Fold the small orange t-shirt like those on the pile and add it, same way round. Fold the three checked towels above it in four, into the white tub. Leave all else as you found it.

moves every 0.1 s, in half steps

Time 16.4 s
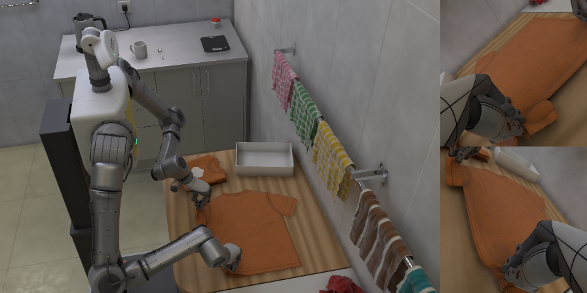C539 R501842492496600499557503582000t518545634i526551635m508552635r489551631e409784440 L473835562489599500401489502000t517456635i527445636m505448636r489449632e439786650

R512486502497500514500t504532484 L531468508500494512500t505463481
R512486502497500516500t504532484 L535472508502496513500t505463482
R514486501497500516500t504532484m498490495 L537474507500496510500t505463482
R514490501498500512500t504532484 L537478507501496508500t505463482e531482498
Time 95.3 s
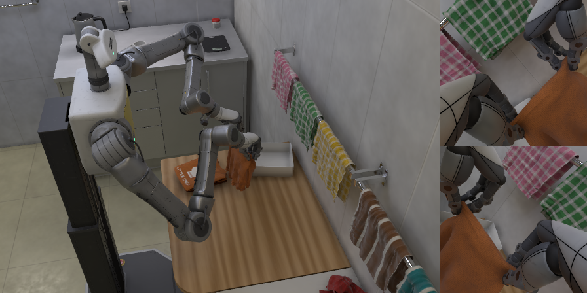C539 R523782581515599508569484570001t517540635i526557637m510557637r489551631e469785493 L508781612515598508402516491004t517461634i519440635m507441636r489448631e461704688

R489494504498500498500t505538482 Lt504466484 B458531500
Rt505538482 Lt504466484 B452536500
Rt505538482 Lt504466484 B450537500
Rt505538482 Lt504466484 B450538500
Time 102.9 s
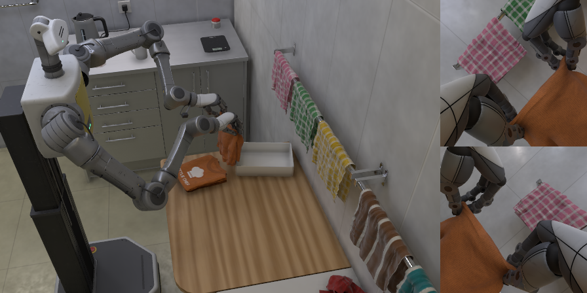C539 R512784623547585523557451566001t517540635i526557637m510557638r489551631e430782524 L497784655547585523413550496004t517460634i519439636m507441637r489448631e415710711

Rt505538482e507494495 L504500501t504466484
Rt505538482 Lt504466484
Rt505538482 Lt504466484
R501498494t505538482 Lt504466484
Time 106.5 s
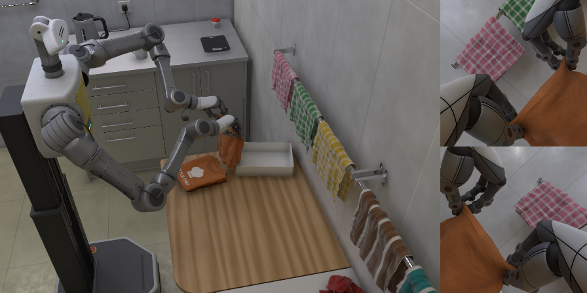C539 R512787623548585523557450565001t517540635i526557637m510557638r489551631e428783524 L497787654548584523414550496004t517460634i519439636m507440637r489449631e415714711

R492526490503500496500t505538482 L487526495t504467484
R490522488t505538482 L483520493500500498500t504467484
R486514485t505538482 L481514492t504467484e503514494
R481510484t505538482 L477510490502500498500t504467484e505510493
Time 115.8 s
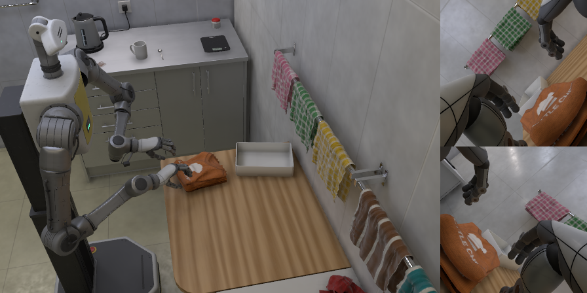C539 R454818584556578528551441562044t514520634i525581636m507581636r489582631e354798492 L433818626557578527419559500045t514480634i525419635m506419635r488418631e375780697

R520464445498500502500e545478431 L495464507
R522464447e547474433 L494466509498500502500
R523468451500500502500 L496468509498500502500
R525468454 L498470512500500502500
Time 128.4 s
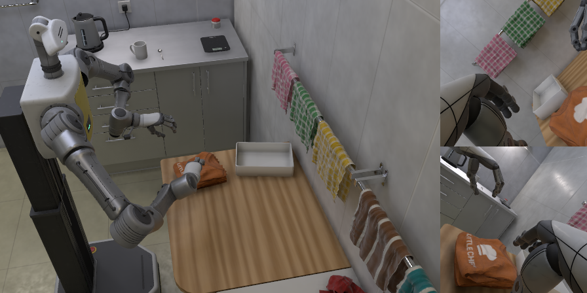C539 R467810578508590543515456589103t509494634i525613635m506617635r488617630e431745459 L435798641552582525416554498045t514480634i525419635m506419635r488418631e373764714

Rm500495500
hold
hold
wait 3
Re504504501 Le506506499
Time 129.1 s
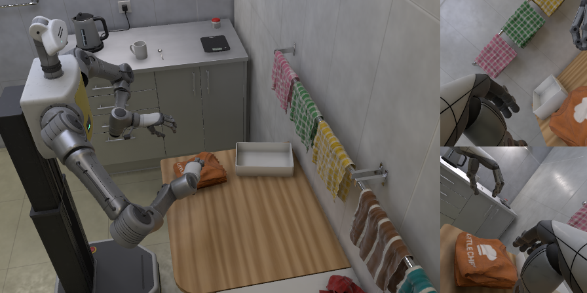C539 R467810578508590543515456589103t509490633i525612635m506613635r489614632e431745459 L435798641552582525416554498045t514480634i525419635m506419635r488418631e373764714

hold
hold
hold
Re504504501 Le504508499
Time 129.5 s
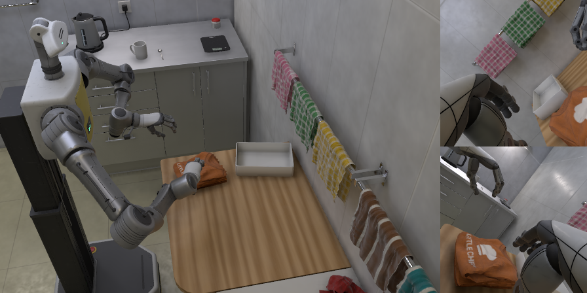C539 R467810578508590543515456589103t509490633i524612635m506613635r489614632e431745458 L435798641551582525416554498045t514480634i525419635m506419635r488418631e373765714

hold
Re506504501 L498498500e504510501
Le504508499
hold
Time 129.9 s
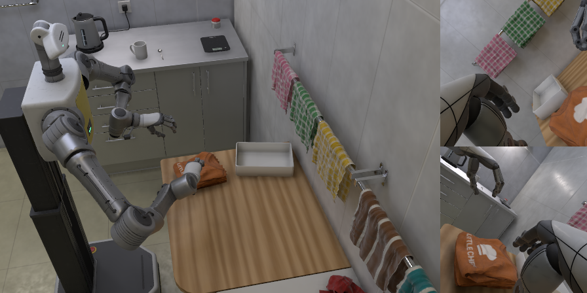C539 R467810578508590543515456589103t509490633i524612635m506613635r489614632e431746458 L435798641551582525416554498045t514480634i525419635m506419635r488418631e374767714

Re506502501 Le506508501
hold
Re504504499 Le506510501
hold
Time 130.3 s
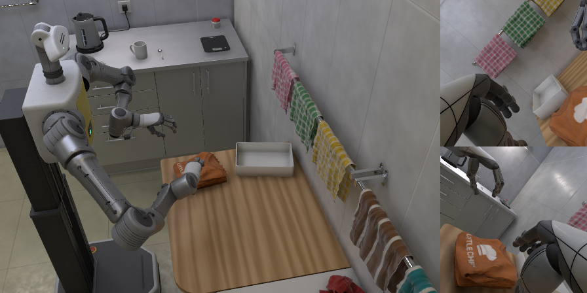C539 R467810578508590543515456589103t509490633i524612635m506613635r489614632e432746457 L435798641551582525416554498045t514480634i525419635m506419635r488418631e375768714

Re504506501 Le504512499
hold
Re506504501 Le506512499
hold
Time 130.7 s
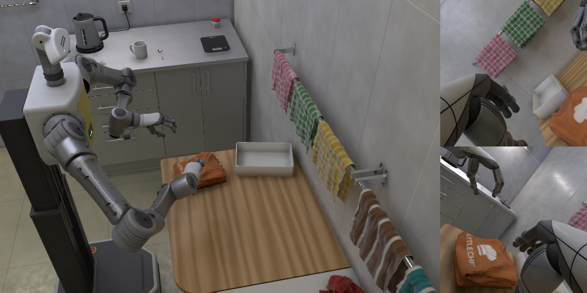C539 R467810578508590543515456589103t509490633i524612635m506613635r489614632e432747457 L435798641551582525416554498045t514480634i525419635m506419635r488418631e375771714

Re506504501 Le506512499
hold
Re506504499 Le506512499
hold
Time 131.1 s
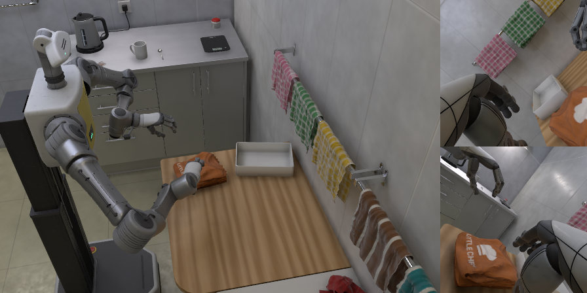C539 R467810578508590543515456589103t509490633i524612635m506613635r489614632e433748457 L435798641552582525416554498045t514480634i525419635m506419635r488418631e376773714

Re504504501 Le506512499
hold
Re504504501 Le494518497
L498498498e465538491
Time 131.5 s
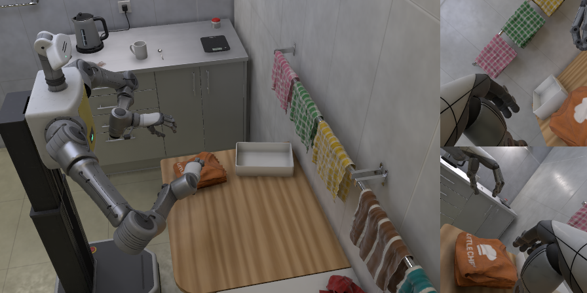C539 R467810578508590543515456589103t509490633i524612635m506613635r489614632e433749456 L435797641551582525416554498045t514480634i525419635m506419635r488418631e376775714

R498500502 Le423568478
Le397580465
L496500501e395582452
Le404574446
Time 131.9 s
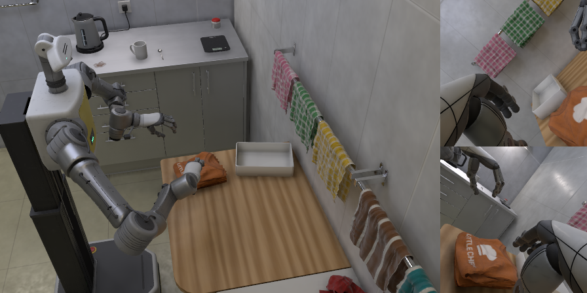C539 R466810579508590543515456589103t509490633i524612635m506613635r489614632e433749456 L435798641551583525415553498045t514480634i525419635m506419635r488418631e358791707

Le415564444
Le427552444
L498500502e442540449
Le459530460
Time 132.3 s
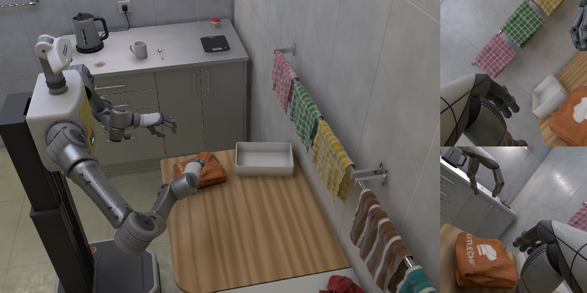C539 R467810579508590543515456589103t509490633i524612635m506613635r489614632e434750456 L435798641551582525415553498045t514480634i525419635m506419635r488418631e343802696

Le475518473
hold
L498498500500500498500
hold
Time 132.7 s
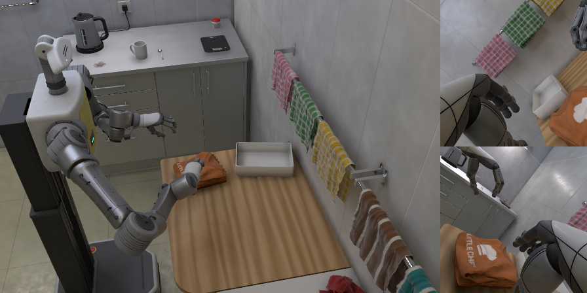C539 R467810579508590543515456589103t509490633i524612635m506613635r489614632e434750456 L435798641552582525416554498045t514480634i525419635m506419635r488418631e339804692

hold
hold
B506500500
B519500500
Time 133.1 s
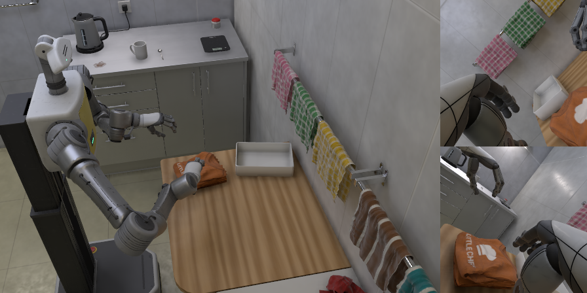C539 R467810579508590543515456589103t509490633i524612635m506613635r489614632e434750456 L435797641552582525416554498045t514480634i525419635m506419635r488418631e340804692

B532500500
L509504504 B537500500
B533500500
B521500500
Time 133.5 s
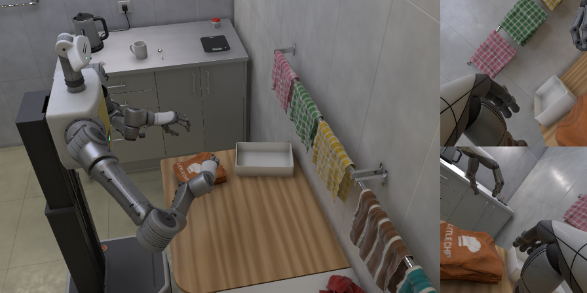C539 R484811582507590543515456589103t509490633i524612635m506613635r489614632e448750459 L452798644551582525415553498045t514480634i525419635m506419635r488418631e353804695

hold
R482490497
B500500500
B502500500
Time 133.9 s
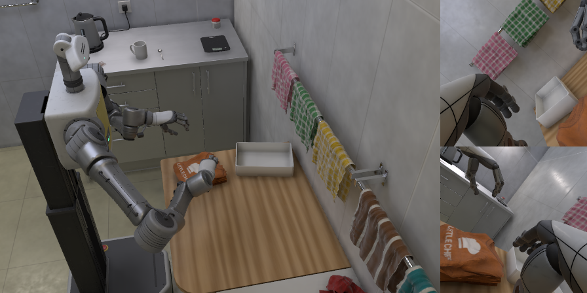C539 R481809581508590544514456588103t509490633i524612635m506613635r489614632e449750458 L449797644552581525416554498045t514480634i525419635m506419635r488418631e354804695

B504500500
B505500500
B506500500
B507500500
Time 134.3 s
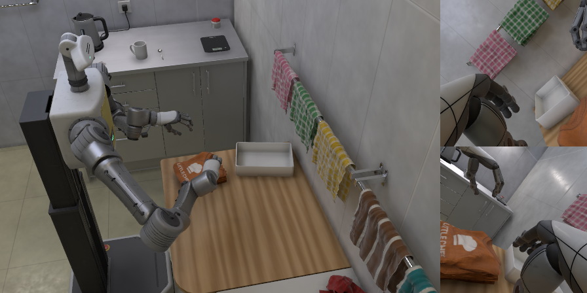C539 R485810582508590543515456589103t509490633i524612635m506613635r489614632e452750459 L453798644552582525416554498045t514480634i525419635m506419635r488418631e357804696

B507500500
B508500500
B508500500
B509500499
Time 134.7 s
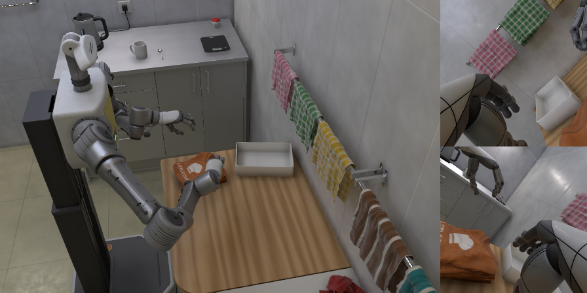C539 R488810583508590543515456589103t509490633i524612635m506613635r489614632e455750460 L456798645552582525416554498045t514480634i525419635m506419635r488418631e360804696

B510500499
B511500500
B511500501
B511500500
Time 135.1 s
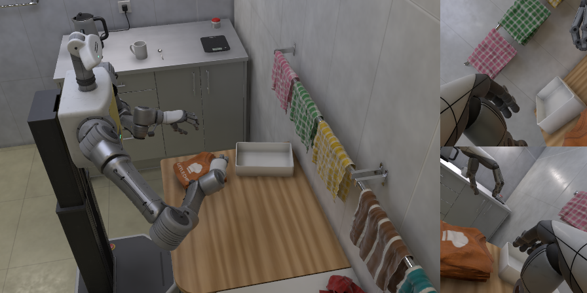C539 R492810583508590543515456589103t509490633i524612635m506613635r489614632e459750460 L461798646552582525416554498045t514480634i525419635m506419635r488418631e364804697

B511500500
B511500500
B511500500
B511500500
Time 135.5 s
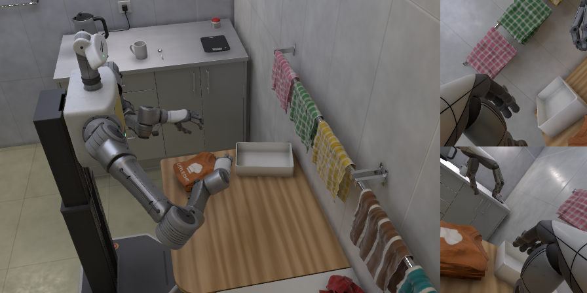C539 R496810584508590543515456589103t509490633i524612635m506613635r489614632e463750461 L465798646552582525416554498045t514480634i525419635m506419635r488418631e369804698

B511500500
B511500500
B510500500
B510500500
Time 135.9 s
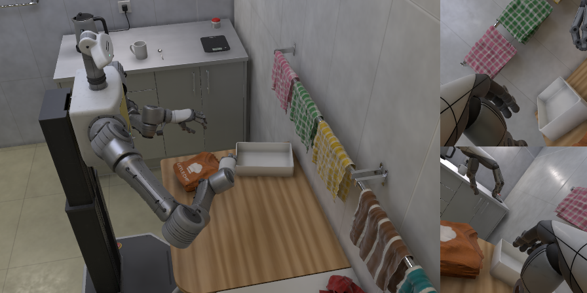C539 R501810585508590543515456589103t509490633i524612635m506613635r489614632e468750462 L470798647552582525416554498045t514480634i525419635m506419635r488418631e373804699

B510500500
B509500500
B508500500
B508500500
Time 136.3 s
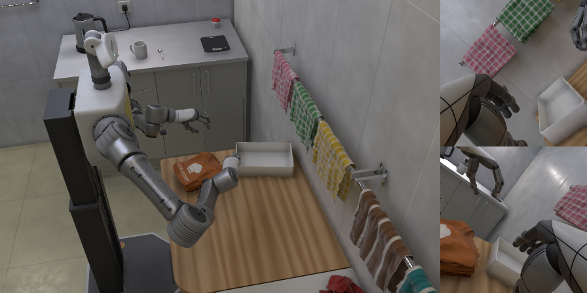C539 R505810586508590543515456589103t509490633i524612635m506613635r489614632e472750463 L473798648552582525416554498045t514480634i525419635m506419635r488418631e377804699

B507500500
B506500500
B506500500
B505500500
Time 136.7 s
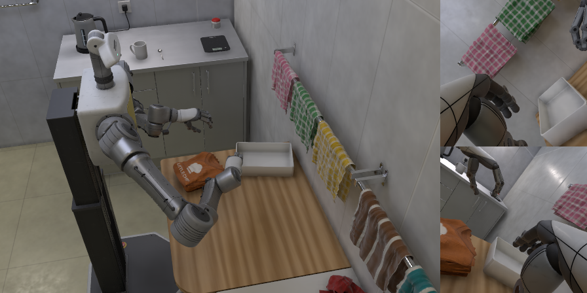C539 R508810586508590543515456589103t509490633i524612635m506613635r489614632e474750463 L476798648552582525416554498045t514480634i525419635m506419635r488418631e380804700

B504500499
hold
B502500500
hold
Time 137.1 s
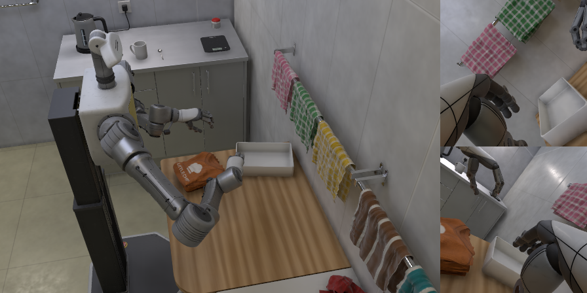C539 R509810586508590543515456589103t509490633i524612635m506613635r489614632e475750463 L477798649552582525416554498045t514480634i525419635m506419635r488418631e381804700

hold
hold
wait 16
E500499
E500485
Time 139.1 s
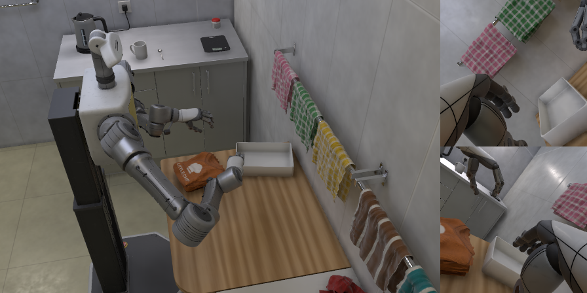C539 R509810586508590543515456589103t509490633i524612635m506613635r489614632e476750463 L477798649552582525416554498045t514480634i525419635m506419635r488418631e381804700

E500461
E500438
E500433
E500450
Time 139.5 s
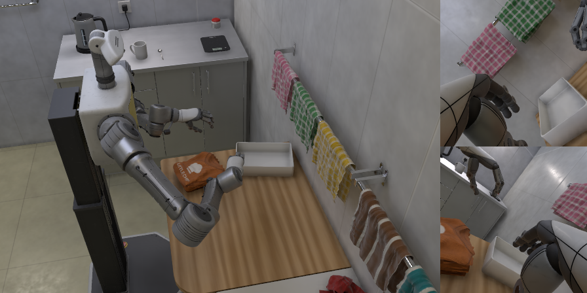C539 R509810586508590543515456589103t509490633i524612635m506613635r489614632e476750463 L477798649552582525416554498045t514480634i525419635m506419635r488418631e381804700

hold
hold
hold
hold
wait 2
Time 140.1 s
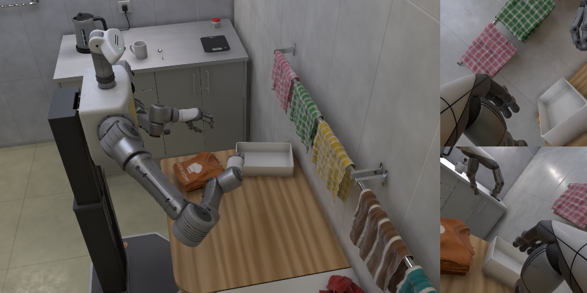C539 R509810586508590543515456589103t509490633i524612635m506613635r489614632e476750463 L477798649552582525416554498045t514480634i525419635m506419635r488418631e381804700

R505494505500504500500t501504501i500497501m500499500r500498500 L509498504498500500500t500501500i500498500m500498500r500498500
R514490511500508500500t501507501i500494501m500495500r500495500 L525498509496500501500t499503500i500497500m500496500r500497500
R523482516500512500500t502510501i500491501m500492500r500492500 L542496516494500501500i500497500r500497500
R531476522500516500500t502510500i500490500m500490500r500490500 L555494520492502501500e545488520
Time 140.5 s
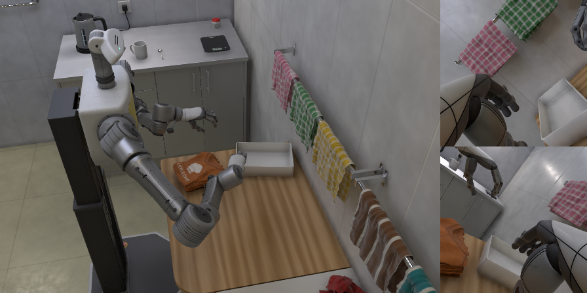C539 R512809588510590543519456588093t510497634i524605636m506608635r489608632e476752465 L482798650551583523416553496050t513482634i525416635m506416635r488416631e385804701

R537468529500522500500t502510500i500491499m500490500r500489500 L567488522488502500500e555482524
R543464532500524498500t502509500i500491499m500489500r500489500 L573482526486500501500e559480523
R543458534500526498500t502510500i501491500m500489500r500490500 L574478528486500501500
R541456534500526500500t502510500i501491500m500489500r500490500 L570476527487502502500
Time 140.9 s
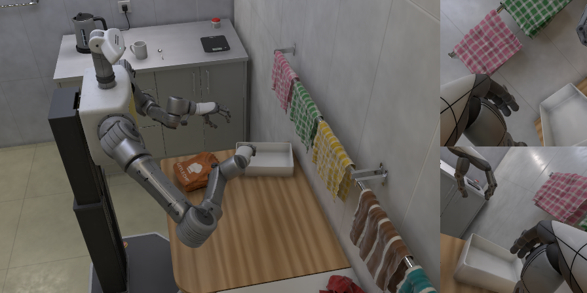C539 R521802594516590541534456583067t512509634i525593635m506594635r489594632e477759470 L497795655550585515415552492051t513483634i525416635m506415635r488415631e397800706

R537452533500526500500t500503500i500495500m500495500r500495500 L567476524487502502500
R535450533500526498500t500503500i500495500m500495500r500495500 L563472524488502500500
R532448534500526498500t500499500i500499500m500499500r500496500 L559468523492500501500e554474518
R532444534500524498500t500507499i500496499m500497499 L557462523496498501500e562470515
